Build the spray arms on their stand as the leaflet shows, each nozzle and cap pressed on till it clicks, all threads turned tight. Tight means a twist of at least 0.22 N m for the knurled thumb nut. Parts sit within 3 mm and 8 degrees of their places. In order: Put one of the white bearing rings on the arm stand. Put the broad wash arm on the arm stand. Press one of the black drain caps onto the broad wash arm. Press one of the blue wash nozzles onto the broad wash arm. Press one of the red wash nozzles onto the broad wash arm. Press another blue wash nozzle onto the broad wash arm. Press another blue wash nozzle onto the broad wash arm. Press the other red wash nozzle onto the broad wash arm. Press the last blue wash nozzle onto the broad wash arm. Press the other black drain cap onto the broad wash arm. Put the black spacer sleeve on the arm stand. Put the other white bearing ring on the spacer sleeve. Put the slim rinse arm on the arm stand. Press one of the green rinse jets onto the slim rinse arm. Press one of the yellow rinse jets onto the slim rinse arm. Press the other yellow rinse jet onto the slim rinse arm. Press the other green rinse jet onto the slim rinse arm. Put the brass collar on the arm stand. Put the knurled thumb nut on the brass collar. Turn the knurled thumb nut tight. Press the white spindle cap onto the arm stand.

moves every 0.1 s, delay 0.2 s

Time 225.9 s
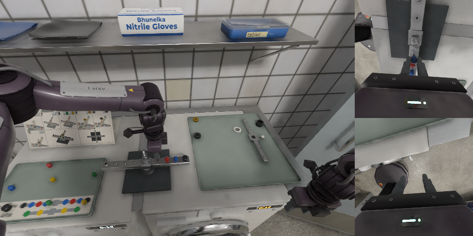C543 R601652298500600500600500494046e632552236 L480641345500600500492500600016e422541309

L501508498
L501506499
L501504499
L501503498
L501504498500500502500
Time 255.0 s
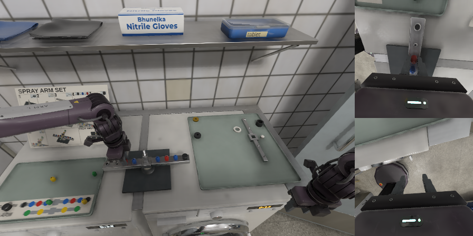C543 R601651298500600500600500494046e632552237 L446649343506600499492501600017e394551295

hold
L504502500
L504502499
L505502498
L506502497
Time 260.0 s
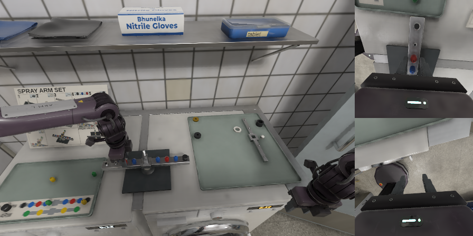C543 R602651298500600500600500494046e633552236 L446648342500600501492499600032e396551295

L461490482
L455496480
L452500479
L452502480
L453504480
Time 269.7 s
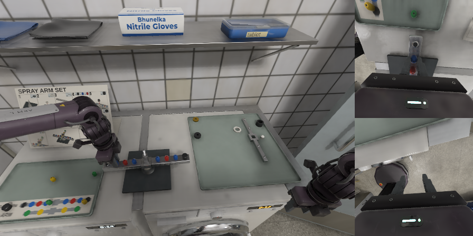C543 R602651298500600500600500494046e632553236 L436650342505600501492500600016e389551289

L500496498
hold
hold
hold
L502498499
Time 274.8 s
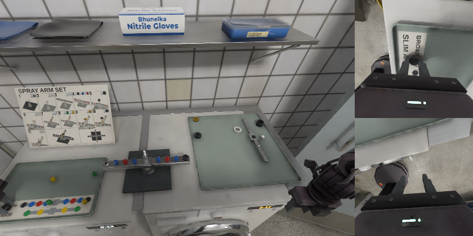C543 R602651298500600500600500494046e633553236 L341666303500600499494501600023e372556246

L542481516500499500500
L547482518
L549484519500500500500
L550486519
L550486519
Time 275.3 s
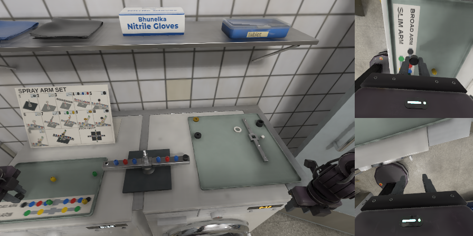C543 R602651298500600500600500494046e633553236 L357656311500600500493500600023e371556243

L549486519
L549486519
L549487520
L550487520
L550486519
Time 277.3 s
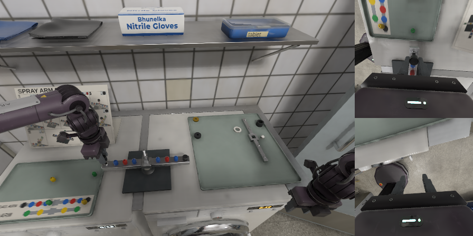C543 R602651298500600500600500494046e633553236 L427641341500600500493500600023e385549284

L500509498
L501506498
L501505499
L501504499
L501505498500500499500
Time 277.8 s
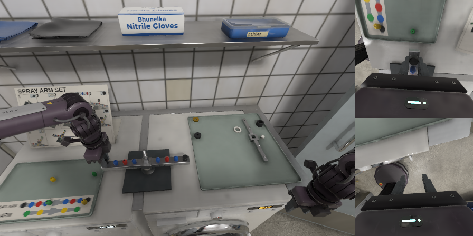C543 R602651298500600500600500494046e633553236 L427648341500600500493500600023e386551285

L500509498500500496500
L499509498501500495500
L500504498
L500502498
L500503498
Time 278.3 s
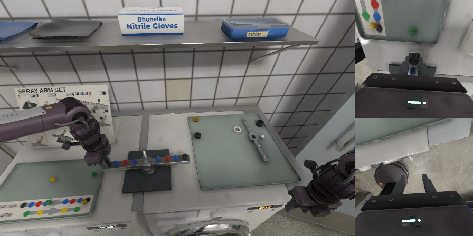C543 R602651298500600500600500494046e633553236 L426652341505600500493500600023e385553283

L500504498
hold
hold
hold
L500504498499499500500
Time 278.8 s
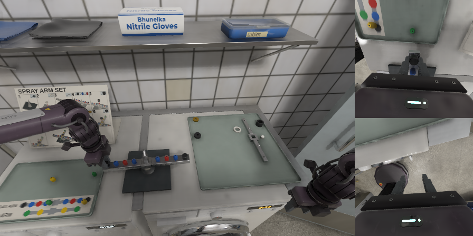C543 R602652298500600500600500494046e632553236 L426652341505600501493499600023e385553283

L500506498
L500506498499500500500
L500506498
hold
L500507498
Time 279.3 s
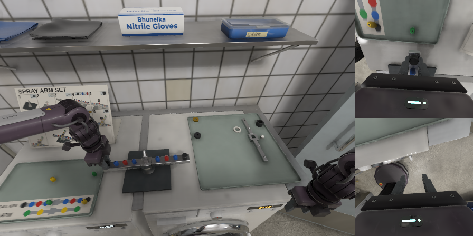C543 R602652298500600500600500494046e632553237 L426653341506600500493500600023e385553284

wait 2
L500502497499500503500
L499497497499500504500
L499494497500500505500
L499492497500500505515
L499493497
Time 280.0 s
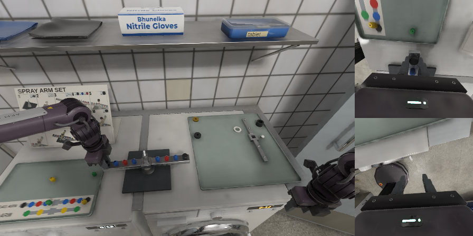C543 R602652298500600500600500494046e632553236 L426652341503600500492500600023e386553284

hold
hold
hold
hold
R501501499500500500507 L502498499
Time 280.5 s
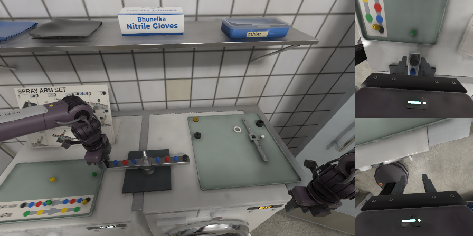C543 R602651298500600500600500494046e633553236 L426650340499600500492500600038e386552285

R501501499502502500500 L502490498
R501500499504505500500 L501483496
R501500499505507500500 L497482488
R501501500506509499500 L494487478
R501501500506510499500 L489498467
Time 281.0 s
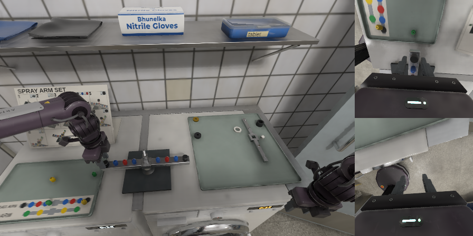C543 R602651298500600504599500489048e633553234 L426645339499600500493500600038e385551283

R501500500506509499500 L486508460
R502500500506509498500 L487513459
R502500500507509498500 L489515464
R502501500506508499500 L493516476
R502501500504506499500 L497514487
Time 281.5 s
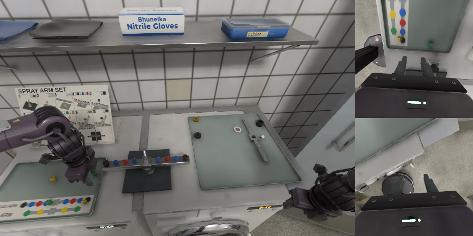C543 R602652299505599515596500471053e633554228 L419647321499600500492500600038e377553269

L499508495
hold
hold
hold
hold
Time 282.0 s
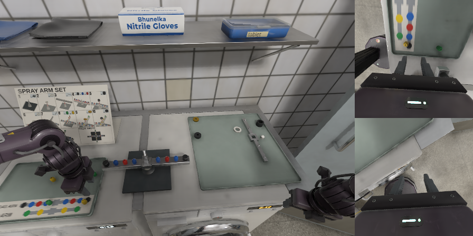C543 R602652299507598519593500465053e633555226 L418652316499600500492500600038e375554263

R501500499
B500499503
B499496510
B497490520
B496485531
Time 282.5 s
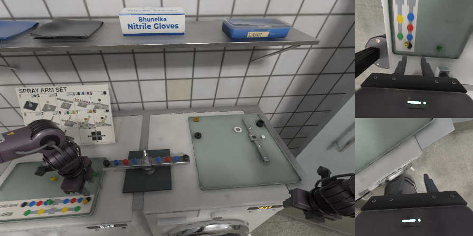C543 R602652299507598519594500465053e633555225 L418652316499600500492500600038e375554264

B495480541
B495476549
B494471557
B493468564
B493466570
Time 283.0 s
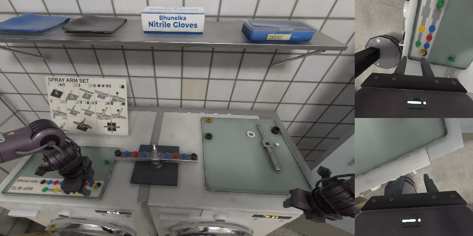C543 R603652299507598519594500465053e632555223 L418652316499600500492500600038e375554267

B493464574
B493462576
B492462578
B493462578
B493463576
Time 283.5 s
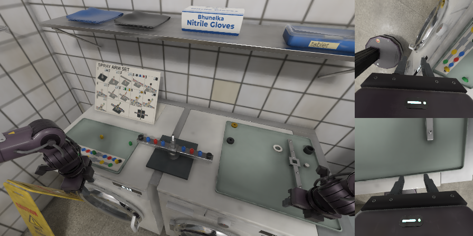C543 R601652301507598519594500465053e630555226 L417652318499600500492500600038e373554271

B493464573
B494466568
B494470562
B494474554
B494478546
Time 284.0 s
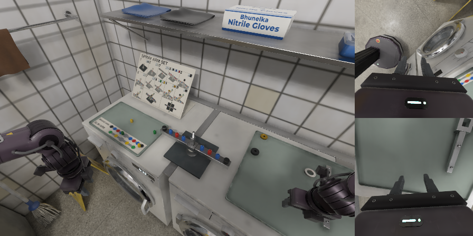C543 R600652300507598519594500465053e629555225 L415652317499600500492500600038e371555267

L499501500 B496482537
B497487527
B498492517
B499497508
hold
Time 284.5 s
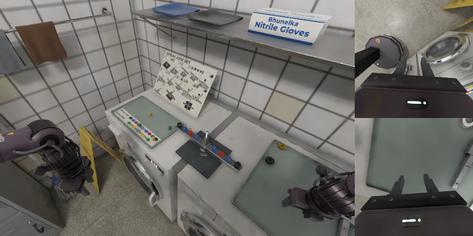C543 R601652301507598519594500465053e632555228 L416652318499600500492500600038e374554266

hold
hold
hold
hold
hold
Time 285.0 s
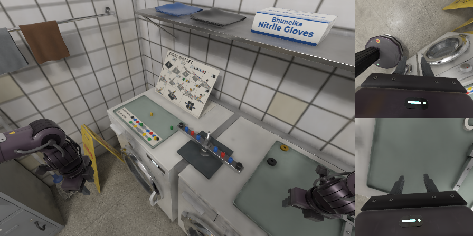C543 R601652300507598519594500465053e632555228 L417652317499600500492500600038e374554265

hold
R511499499
R523499498
R536499497
R546499497
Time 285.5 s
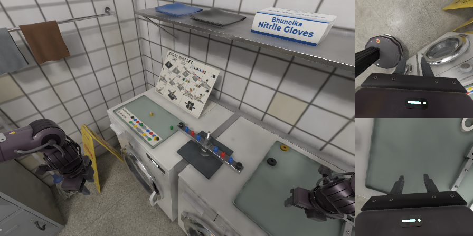C543 R605652300507598519594500465053e632555227 L417652318499600500492500600038e374554265

R551499498
R552499499
R552499498
R551498498
R551498497
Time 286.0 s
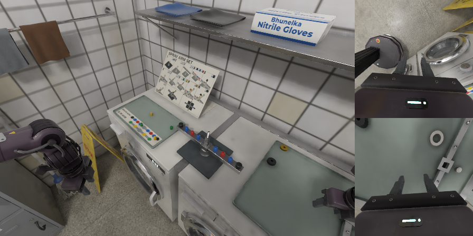C543 R631652300507598519594500465053e631556218 L417652318499600500492500600038e374554266

R551498497
R551499498
R551499498
R551499498
R550499498
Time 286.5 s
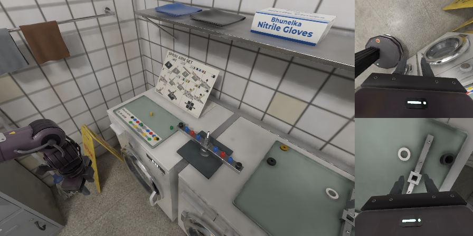C543 R659651299507598519594501465053e631555220 L417652318499600500492500600038e374554266

R548500498
R543502498e500498533
R530505498e497500528
R516506500e498503519
R504506498e499503509
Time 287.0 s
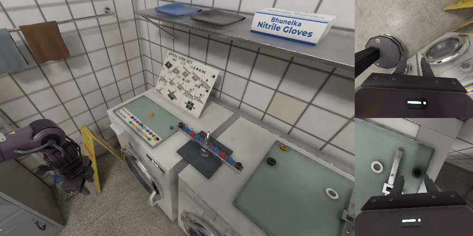C543 R685653299507598519594501465053e631555234 L417652318499600500492500600038e374554266

R500500498e499503502
R499498498e500501501
hold
hold
hold
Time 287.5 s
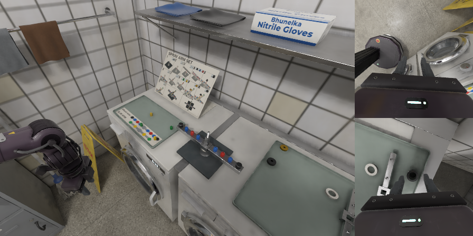C543 R688655298507598519594500465053e631556238 L417652318499600500492500600038e374555265

hold
R498498499
R497497499
hold
hold
hold
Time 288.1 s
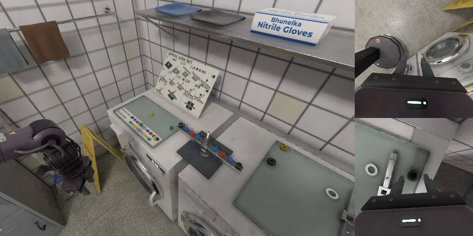C543 R687655298507598519594500465053e631556238 L417652318499600500492500600038e374554265

R497508500
R496517499
R497519499
R498517499
R499512499
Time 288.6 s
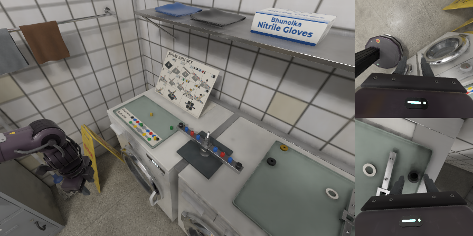C543 R686660299507598519594500465053e631557239 L417652318499600500492500600038e374554265

R499507498
hold
hold
hold
R499499500500500500460
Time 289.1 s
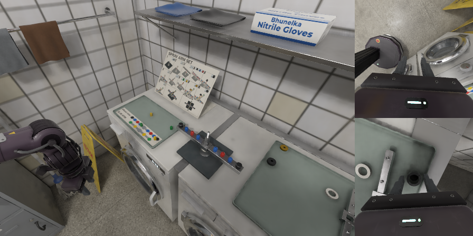C543 R686665298507598519594500465053e631559241 L417652318499600500492500600038e374554265

R499499500500500500460
R499499499500500500460
hold
R499499499501500500460
R499499499501500500463
hold
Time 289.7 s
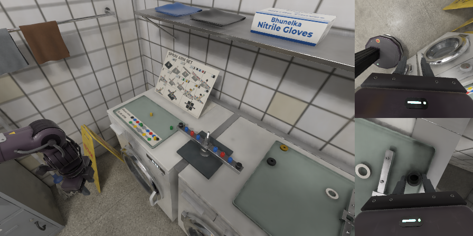C543 R686665299507598519594500465037e630559241 L417652318499600500492500600038e374554265

hold
R498494500
R496484500500499499500
R486475501500497499500
R469472504500497500500
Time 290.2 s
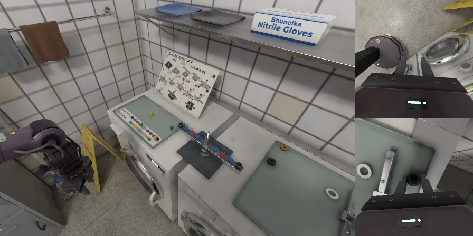C543 R686663299507598520594500465037e631559240 L417652317499600500492500600038e374554265

R456475507500497501500
R449480509499496501500
R446484510499496500500
R446487510500496500500
R446488511500496501500
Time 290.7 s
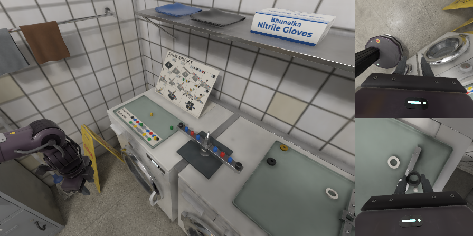C543 R666651303506598520596500471037e632555227 L417652318499600500492500600038e374554266

R447488512500496501500
R447489514500496500500
R447489516500497500500
R448488518500497501500
R449488520500496501500
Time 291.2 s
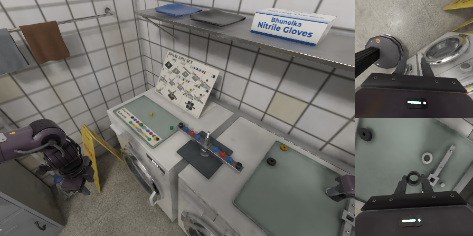C543 R637644310505598520598499478037e632555224 L417652318499600500492500600038e374554266

R450488522500496500500e499494532 Le500500502
R451489523500496500500e497491537 Le500500502
R452488525500496500500e494492540
R453488526500496500500e491492543
R454488527500496500500
